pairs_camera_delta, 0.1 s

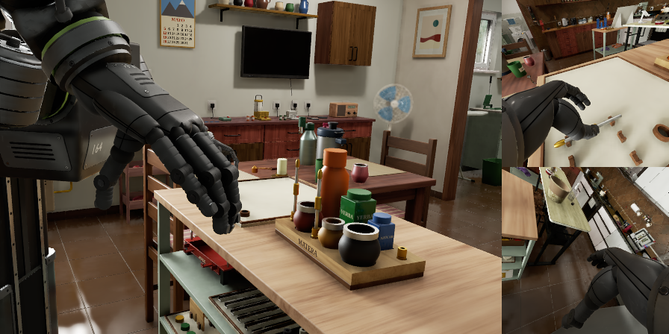R -69 34 353, -2 97 22, 95 8 -28, 81, tips 13 -17 100, 18 95 101, 3 95 102, -10 96 99, -24 93 82. L -80 8 1512, 20 94 -29, -90 6 -44, 36, tips 13 -15 104, 19 -63 105, 5 -64 105, -8 -33 56, -18 -33 49. Base. Camera 426, 4 -98 -21

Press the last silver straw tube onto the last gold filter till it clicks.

R: position x=+0 y=+0 z=+0 thumb thumb_x=+0 thumb_y=+0 thumb_z=+0 index index_x=+0 index_y=+0 index_z=-1 middle middle_x=+0 middle_y=+1 middle_z=+0 ring ring_x=+0 ring_y=-1 ring_z=+0 little little_x=+0 little_y=+0 little_z=+0 | L: position x=-3 y=+16 z=+9 rotation rx=-0.5 ry=-1.5 rz=-0.4 thumb thumb_x=-1 thumb_y=+0 thumb_z=+0 index index_x=-1 index_y=+0 index_z=+0 middle middle_x=-1 middle_y=+0 middle_z=+0 little little_x=+1 little_y=+0 little_z=-1 | base forward=+0 left=+0 turn_left=+0.0
